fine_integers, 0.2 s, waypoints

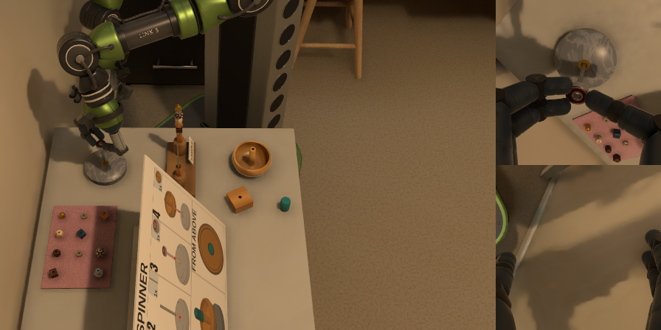R 288 -173 661, 49 0 -87, 86 -15 49, 126, tips 0 -75 146, 12 74 147, -12 74 147. L 476 98 868, 10 -12 -99, -5 99 -12, 11, tips 0 15 129, 12 -14 131, -12 -14 131. Base. Camera 900 814 1961, -46 -35 -82, -67 74 6
28789,-17257,66148,20844,17947,5486,12610,0,-7493,14555,1152,7369,14672,-1151,7369,14672,47634,9794,86818,-885,30368,-1815,1116,0,1460,12891,1151,-1361,13097,-1152,-1370,13077,0,0,0

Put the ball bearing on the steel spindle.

28825,-17266,66133,20839,17941,5496,12610,0,-7483,14560,1152,7360,14675,-1152,7360,14675,47638,9744,85455,-871,30327,-1740,0,0,1198,12765,1152,-1078,12948,-1152,-1082,12935,6,3,0
